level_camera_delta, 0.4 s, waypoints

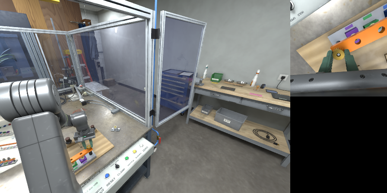R -373 600 515, 0 100 1, -91 0 -40, 27. Base. Camera 707, 0 42 91, 100 0 0

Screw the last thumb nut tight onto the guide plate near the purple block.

R500502500500597500490 B500500500
